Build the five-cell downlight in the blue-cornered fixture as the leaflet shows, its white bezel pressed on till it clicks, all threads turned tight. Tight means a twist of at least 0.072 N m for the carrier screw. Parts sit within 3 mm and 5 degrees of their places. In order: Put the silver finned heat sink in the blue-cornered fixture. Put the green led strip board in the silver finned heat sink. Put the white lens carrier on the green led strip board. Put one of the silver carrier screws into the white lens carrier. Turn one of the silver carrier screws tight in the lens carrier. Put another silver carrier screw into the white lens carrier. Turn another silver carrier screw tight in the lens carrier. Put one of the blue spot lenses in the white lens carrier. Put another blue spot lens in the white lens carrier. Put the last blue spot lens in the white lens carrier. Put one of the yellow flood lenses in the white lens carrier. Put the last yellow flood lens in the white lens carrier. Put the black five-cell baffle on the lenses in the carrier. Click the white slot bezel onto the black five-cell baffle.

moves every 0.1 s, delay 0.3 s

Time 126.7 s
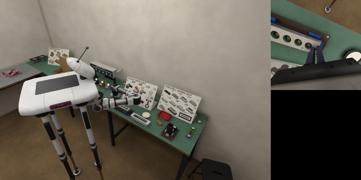C535 R443799611500600501403499525008e502732542

R499501498500556500500
R499501499500556500500e501508498
R499501499500556501500
R499501499500556501500
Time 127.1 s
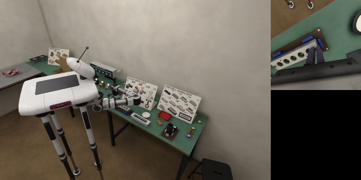C535 R443799611500600501454499589008e502733542

R499501499500552500510
R499501500500532500508
R499501500500511501500
R499501500500502501500
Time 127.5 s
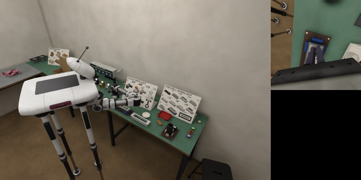C535 R443799611500600501534499594008e502736542

hold
hold
hold
hold
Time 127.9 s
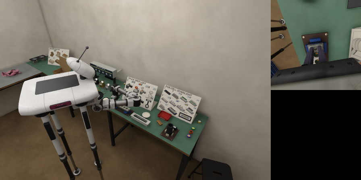C535 R443799611500600500552500585016e502737542

R499501500500476500500
R499501500500453500500
R501501500500444500500
R501501500500444500500e500497500
R501501500500444500500
